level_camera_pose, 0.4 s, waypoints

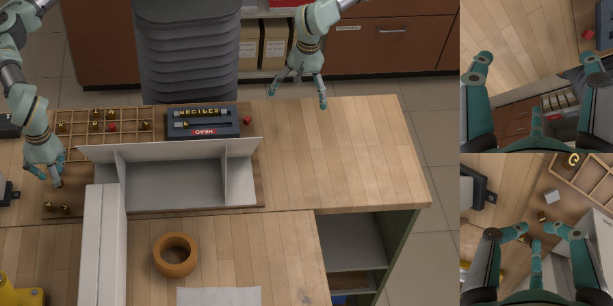R -418 1289 937, 2 100 -2, 100 -1 3, 29, tips 0 -23 147, 19 11 146, -19 11 146. L 224 1224 1195, 0 100 0, -98 0 -19, 142, tips 0 82 147, 71 -41 147, -71 -41 147. Base. Camera 2214, 2 78 62, 100 -2 0
R395822484502600498600499503029t500500500i500500500m500500500 L556806549500600500402500481142t500500500i500500500m500500500 B500500500

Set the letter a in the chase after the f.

R393826470497600496600503492029m500499500
